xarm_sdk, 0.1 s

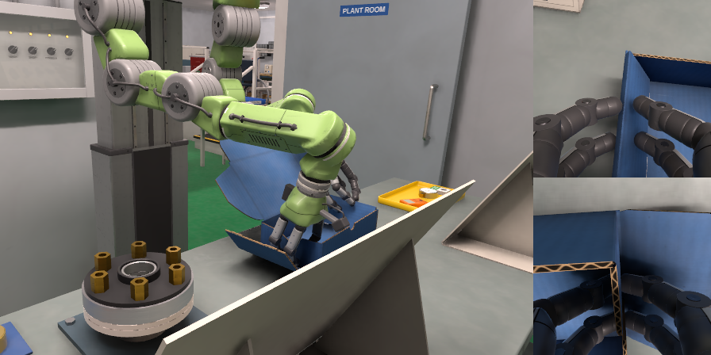R 555 -110 900, -25 1 -97, 0 -100 -1, 0, tips 18 -8 143, 18 4 142, -18 7 143, -18 -5 143. L 546 115 957, 59 7 -80, 11 -99 0, 9, tips 18 16 146, 18 -8 142, -18 -12 143, -18 19 146. Base. Camera 999 -721 1269, -62 74 -27, 76 65 5
right.set_servo_cartesian([554.6, -109.6, 899.7, -179.6, 14.7, -0.2])
right.set_gripper_position(0)
right.move_thumb(18.0, -8.3, 143.0)
right.move_index(18.4, 4.2, 142.1)
right.move_middle(-18.4, 7.2, 143.1)
right.move_ring(-18.4, -5.3, 142.8)
left.set_servo_cartesian([545.7, 114.7, 956.9, -179.7, -36.6, 6.0])
left.set_gripper_position(58)
left.move_thumb(18.3, 16.4, 145.8)
left.move_index(18.4, -8.2, 141.7)
left.move_middle(-18.4, -11.8, 143.5)
left.move_ring(-18.4, 19.2, 146.2)
base.move(0.0, 0.0, 0.0)

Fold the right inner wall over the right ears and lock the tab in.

right.set_servo_cartesian([548.4, -110.9, 886.4, -180.0, 15.9, -0.3])
right.move_thumb(18.1, 9.7, 133.7)
right.move_index(18.4, -21.2, 126.4)
right.move_middle(-18.4, -20.9, 126.3)
right.move_ring(-18.4, 22.5, 125.0)
left.set_servo_cartesian([543.6, 114.3, 957.9, -180.0, -47.9, 10.8])
left.set_gripper_position(123)
left.move_thumb(18.3, 17.7, 146.8)
left.move_index(18.4, -17.2, 146.7)
left.move_middle(-18.4, -16.8, 146.5)
left.move_ring(-18.4, 16.2, 146.2)
base.move(0.0, -0.1, 0.0)
